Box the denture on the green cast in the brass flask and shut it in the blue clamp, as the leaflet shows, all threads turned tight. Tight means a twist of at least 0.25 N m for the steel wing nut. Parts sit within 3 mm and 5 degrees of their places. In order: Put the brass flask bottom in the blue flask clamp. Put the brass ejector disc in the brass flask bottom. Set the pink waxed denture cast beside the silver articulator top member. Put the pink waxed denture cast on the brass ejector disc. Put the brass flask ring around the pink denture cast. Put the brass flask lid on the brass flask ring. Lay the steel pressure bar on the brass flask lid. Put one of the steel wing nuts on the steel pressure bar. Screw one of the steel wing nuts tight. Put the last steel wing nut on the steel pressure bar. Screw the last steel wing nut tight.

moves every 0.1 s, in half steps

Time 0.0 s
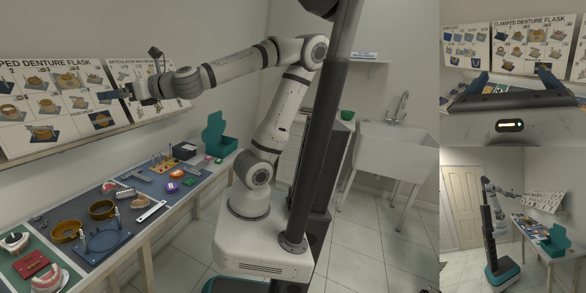C523 R424528412404518522522501597110e565495428

hold
B499500503
B495500511
B490500523
B486500538
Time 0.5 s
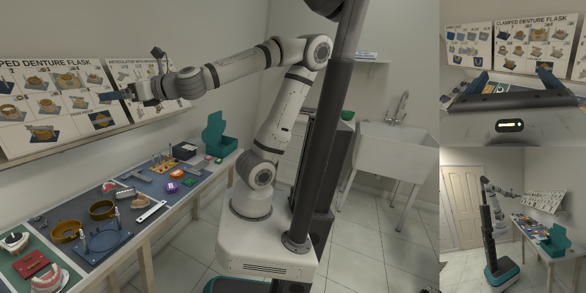C523 R427528408404518519520501598110e567495428

R504498498 B482500552
B478499566
R502500498 B474498578
B471498589
B469497599
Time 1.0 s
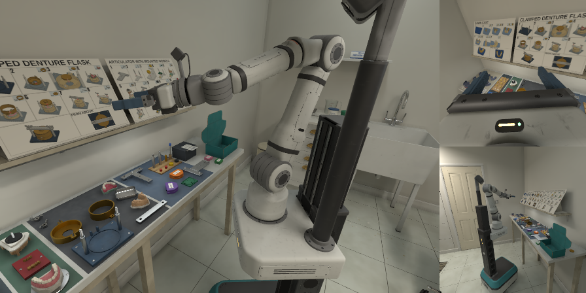C523 R444528385402518502502500600110e577495431

R500500498 B467495607
B466495610
R502500500500498500500 B466494611
B465491609
B465489603
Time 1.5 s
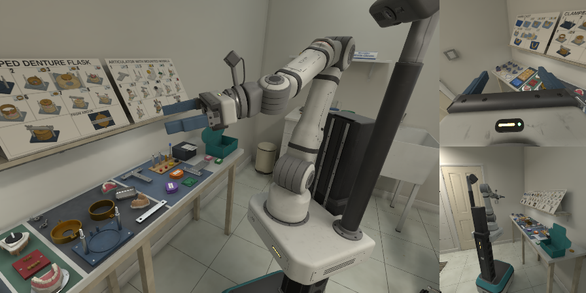C523 R478528354406518470469500595110e590495439

B470493593
R495504487 B472491583
R493504493 B470485556
R501490528 B476487548
R498502496500500500500 B483489539
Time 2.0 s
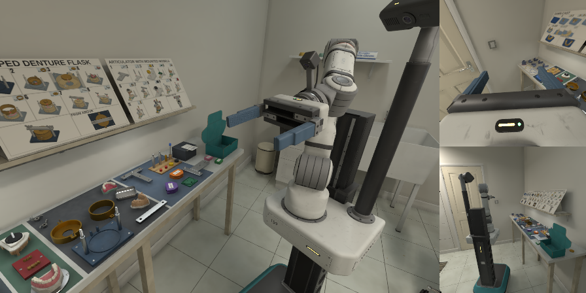C523 R516527334419518444443501583110e600495447

B486485525
B491484516
R497496508 B497484509
hold
hold
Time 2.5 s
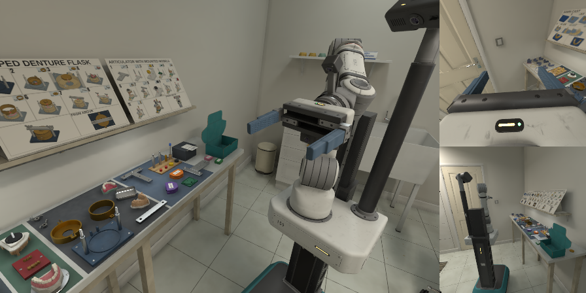C523 R523528332421518441440500580110e603495451

hold
hold
hold
hold
hold
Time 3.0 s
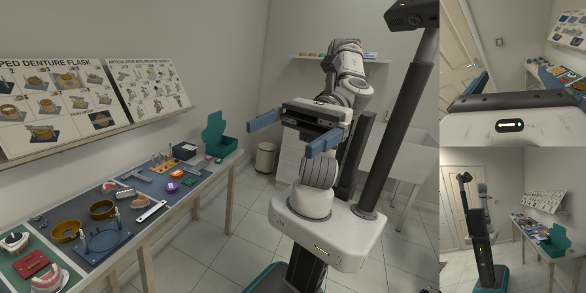C523 R523527333421518441440501580110e603495451

hold
hold
R480518504504504496460 B500500500
R457538509507506489460
R437554517510508485460
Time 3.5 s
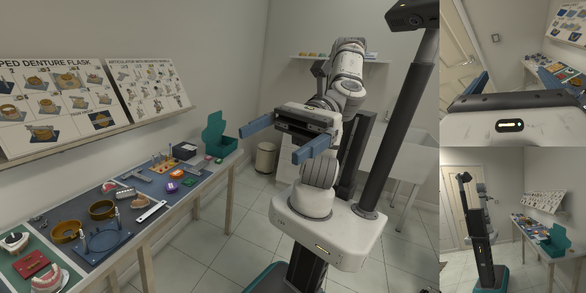C523 R518533335421524444443501582110e605494448

R419568517512512483500
R412572520512512481500
R414570523512512481500
R412570526512512483460
R408570526510510485460
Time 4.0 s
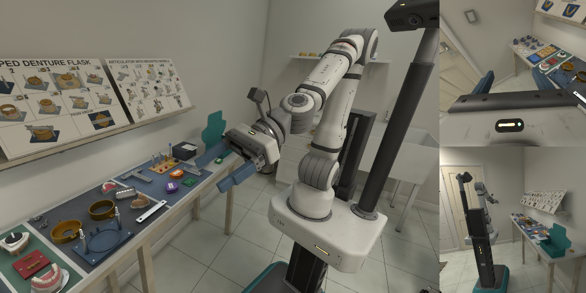C523 R493552340421543456451500587079e600490429

R408566528508510485460
R411564532508510485460
R411562532509508487462
R409562534507508489500
R409560536505508489500
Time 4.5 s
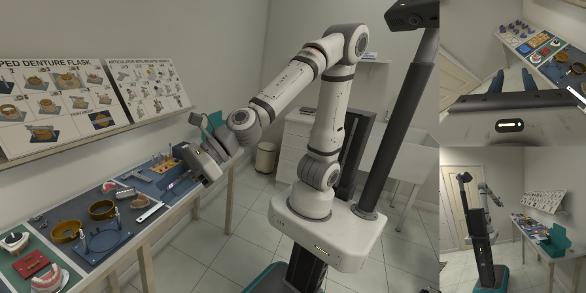C523 R469569349425556465458500591034e582489413

R409556536505508489500
R407554536505506491500
R408552538503506492500
R406550538503506494500
R406548538504506496500
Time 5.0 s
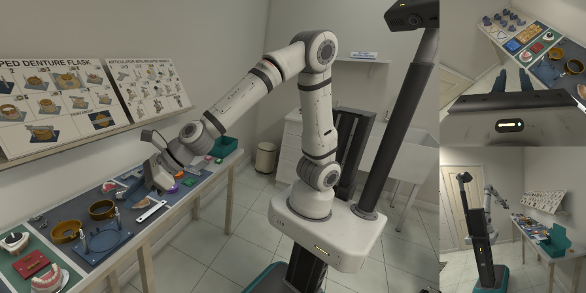C523 R443584359428563472463500593028e559495405

R408548538504504496500
R408548538502504496500
R408548540502504496500
R408550540
R410552540502502498500
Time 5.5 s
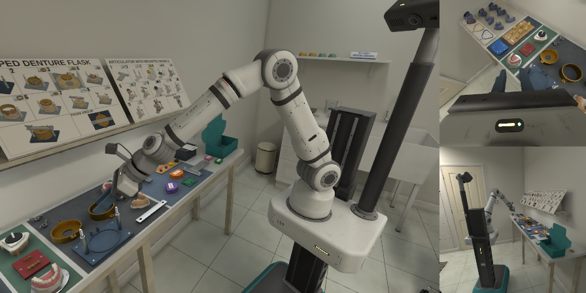C523 R418599371430566475466500594028e536506404

R412554542502502498500
R414556542500502498500
R416558541500502498500
R418562541500502498500
R422566541
